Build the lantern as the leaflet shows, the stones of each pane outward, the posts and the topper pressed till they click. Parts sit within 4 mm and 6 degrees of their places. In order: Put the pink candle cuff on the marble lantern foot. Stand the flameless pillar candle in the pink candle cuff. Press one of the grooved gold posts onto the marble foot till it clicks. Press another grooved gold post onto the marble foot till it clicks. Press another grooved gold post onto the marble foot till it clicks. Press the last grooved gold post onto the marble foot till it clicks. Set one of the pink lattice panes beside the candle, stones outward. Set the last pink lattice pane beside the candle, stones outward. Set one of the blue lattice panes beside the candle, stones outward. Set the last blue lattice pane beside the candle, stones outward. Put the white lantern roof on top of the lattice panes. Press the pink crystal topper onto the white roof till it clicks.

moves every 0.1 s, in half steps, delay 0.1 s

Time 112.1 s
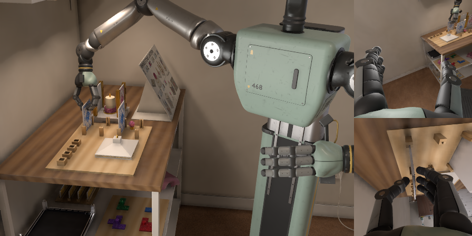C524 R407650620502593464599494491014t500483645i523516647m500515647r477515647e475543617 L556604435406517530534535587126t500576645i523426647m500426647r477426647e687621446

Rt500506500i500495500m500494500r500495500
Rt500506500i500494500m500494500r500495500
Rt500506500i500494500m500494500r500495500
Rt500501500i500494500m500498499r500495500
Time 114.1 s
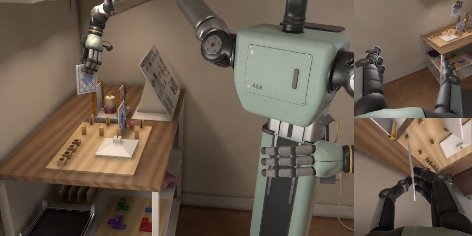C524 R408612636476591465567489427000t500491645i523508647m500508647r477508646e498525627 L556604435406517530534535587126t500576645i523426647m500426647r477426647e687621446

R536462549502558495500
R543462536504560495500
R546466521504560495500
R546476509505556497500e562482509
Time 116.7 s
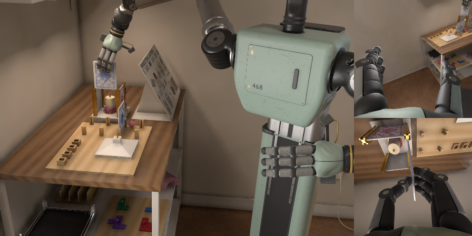C524 R425614647463593497490493401000t500491645i523508647m500508647r477508646e525527640 L557604435406517530534535587126t500576645i523426647m500426647r477426647e687621446

R503508501
hold
R502500499
hold
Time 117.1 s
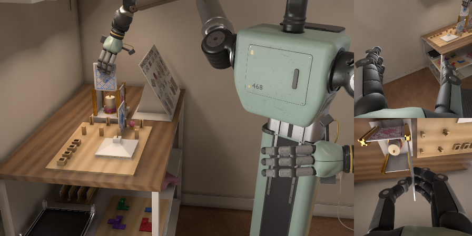C524 R425616647463593497490493401000t500491645i523508647m500508647r477508646e524528640 L557604435406517530534535587126t500576645i523426647m500426647r477426647e687621446

hold
R503512501
R503530501
R500552500
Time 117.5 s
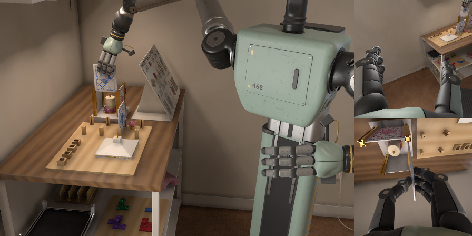C524 R425618647463593497490493401000t500491645i523508647m500508647r477508646e524528640 L557604435406517530534535587126t500576645i523426647m500426647r477426647e687621446

R500568500498500501500
R502574499
R502574499
R503570501499500498500
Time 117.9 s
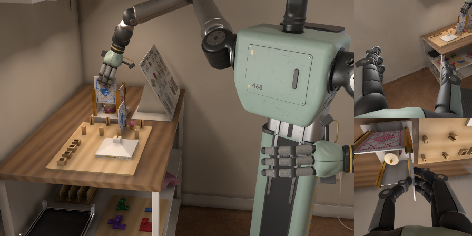C524 R425633647463593496490492401000t500491645i523508647m500508647r477508646e521535644 L557604435406517530534535587126t500576645i523426647m500426647r477426647e687621446

R503560501
R502544499
R502528499t500510496i500495498m500494498r500496499
R502512499t500503498i500498499m500498499r500498499
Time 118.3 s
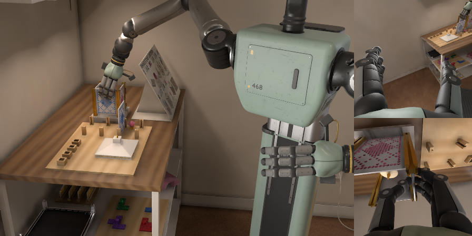C524 R425646647464593495490491401000t500491645i523508647m500508647r477508646e517541645 L556604435406517530534535587126t500576645i523426647m500426647r477426647e687621446

R503504501t500499500i500501500m500501500r500501500
hold
Ri500501500m500501500r500501500
Rt500499500i500501500m500501500r500501500
R502498499t500497500i500503500m500503500r500503500
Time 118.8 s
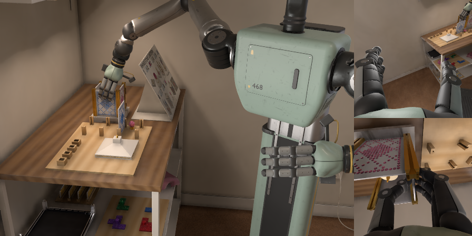C524 R425647647464593496490491401003t500489645i523510647m500510648r477510647e517543646 L557604435406517530534535587126t500576645i523426647m500426647r477426647e687621446

Rt500493500i500506500m500507500r500506500
Rt500490499i500509500m500509499r500510500
Rt500493500r500507500
hold
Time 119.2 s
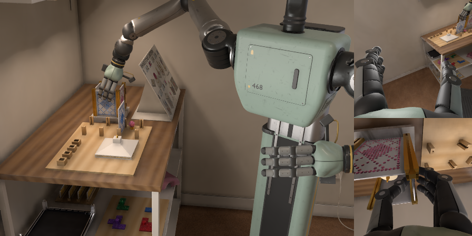C524 R424647647464593496490492401017t500482645i523516647m500516647r477517646e517543646 L557604435406517530534535587126t500576645i523426647m500426647r477426647e687621446

Rt500498500r500501500
R503488501
R503474501
R502454499500502500500
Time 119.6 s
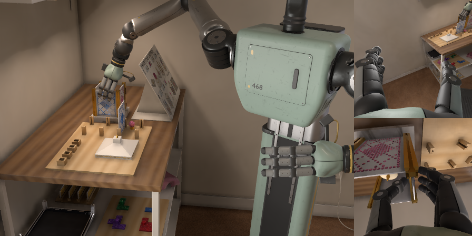C524 R425645647464593496490491401022t500479645i523519647m500519647r477519647e517542646 L556604435406517530534535587126t500576645i523426647m500426647r477426647e687621446

R501432497500506500500
R500422491499516498500
R496426484499530494500
R495432475498544492500
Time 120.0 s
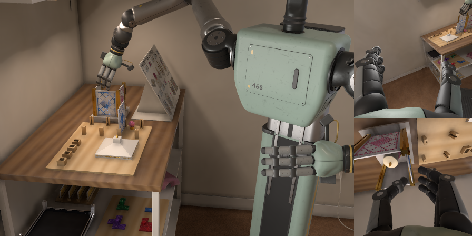C524 R424631646464593498481491402023t500479645i523519647m500519647r477519647e520536644 L557604435406517530534535587126t500576645i523426647m500426647r477426647e687621446

R494432469498556492500
R501442465497560495500
R514462463497562495500
R528484460494564494500
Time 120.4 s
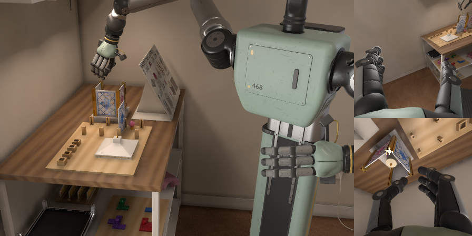C524 R424618639471595510443491419023t500479645i523519647m500519647r477519647e517530639 L556605435406517530534535587126t500576645i523426647m500426647r477426647e687621446

R539506455494564494500
R547524453494564494500
R551534451494564497500
R550538450492564498500
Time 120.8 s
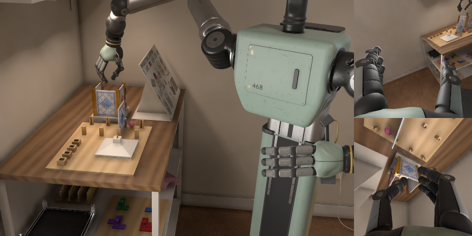C524 R432621629481597518411491456023t500479645i523519647m500519647r477519647e513530638 L557604435406517530534535587126t500576645i523426647m500426647r477426647e687621446

R551542447492564498500e477506495
R546544452494556497500e474496487
R540546460495546498500e475506491
R526544472496534500500
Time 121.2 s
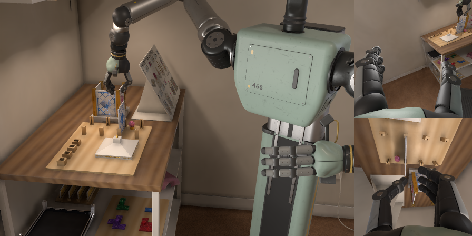C524 R443631618491598519400491498023t500479645i523519647m500519647r477519647e508531637 L557605435406517530534535587126t500576645i523426647m500426647r477426647e687621446

R513536486497518499500
R505526497
R503512501
R504502503
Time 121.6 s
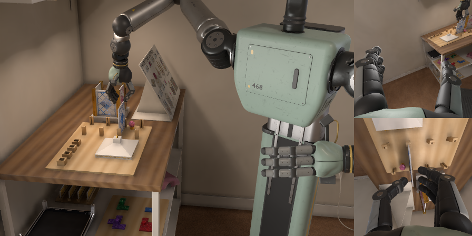C524 R445638615494598519401492511023t500479645i523519647m500519647r477519647e504534637 L556604435406517530534535587126t500576645i523426647m500426647r477426647e687621446

hold
R503498501
hold
hold
R501508502
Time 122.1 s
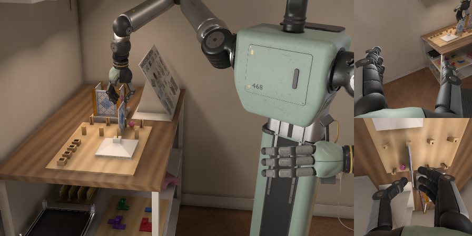C524 R445638615494598519401491510023t500479645i523519647m500519647r477519647e504535637 L557604435406517530534535587126t500576645i523426647m500426647r477426647e687621446

R502520504
R502530504
R503534501t500502500i500498500m500498500r500498500
R503532501t500505500i500494500m500495500r500495500
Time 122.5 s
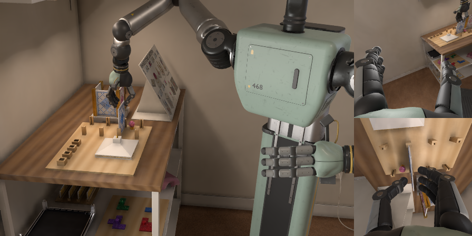C524 R445642615494598519401492510023t500479645i523519647m500519647r477519647e503536637 L557604435406517530534535587126t500576645i523426647m500426647r477426647e687621446

R503524501t500505500
R503512501t500505500i500494500m500495500r500495500
Rt500505500i500494500m500495500r500495500
Rt500505500i500494500m500495500r500495500
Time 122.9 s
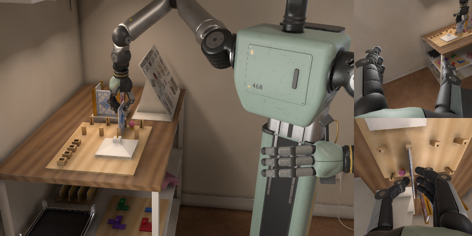C524 R445648615494598519401492510012t500484645i523513647m500514647r477514647e501538637 L556604435406517530534535587126t500576645i523426647m500426647r477426647e687621446

Rt500505500i500494500m500495500r500495500
Rt500505500i500494500m500495500r500495500
R503498501t500505500m500495500r500495500
Rt500502500i500498499m500499500r500499500
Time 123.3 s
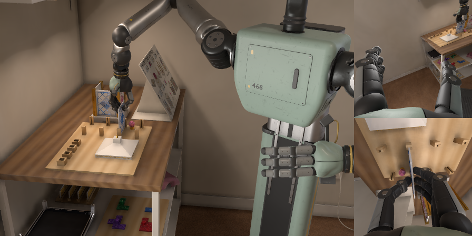C524 R445648615493598519401491510002t500489646i523507648m500508647r477509647e501538637 L556604435406517530534535587126t500576645i523426647m500426647r477426647e687621446

Rt500506497i500495498m500498499r500498499
R503496501t500511494i500493496m500496497r500496497
R503482501t500513493i500491496m500494497r500494497
R501462502
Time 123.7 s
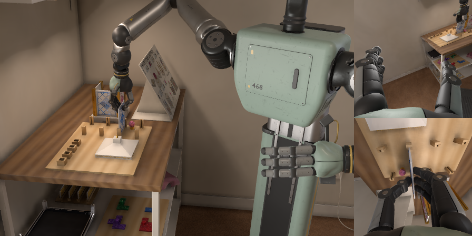C524 R445647615494598519401492510000t500490645i523507647m500508646r477508646e501538637 L556605435406517530534535587126t500576645i523426647m500426647r477426647e687621446

R499436503t500513494i500491496m500494497r500494497
R496412505500494500500
R479404512500476500500
R460406522498460501500
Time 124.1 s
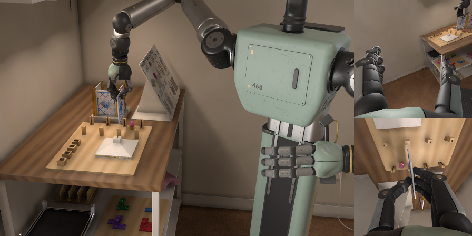C524 R444632616493598518401491506000t500490645i523507647m500508646r477508646e506533637 L556604435406517530534535587126t500576645i523426647m500426647r477426647e687621446

R446414534498446501500
R438422545500436500500
R444432560500432500500
R455440575500432500500
